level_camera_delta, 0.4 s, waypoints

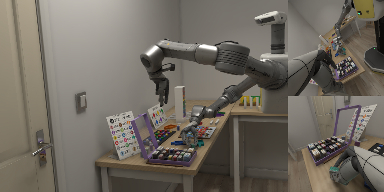R 239 581 1788, 16 80 -58, -97 3 -24, 7, tips 16 33 134, 17 65 135, 7 47 80, -11 43 71. L 74 262 1441, -1 100 1, -30 0 -95, 29, tips 14 -20 134, 17 -82 136, 7 -47 80, -11 -43 71. Base. Camera 609, -1 16 99, 100 6 0

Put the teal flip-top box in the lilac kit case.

R500487500500500500493t501514496i502487496m500500494r500500495 L500500500500500500501m500500500r500500500 B500500500
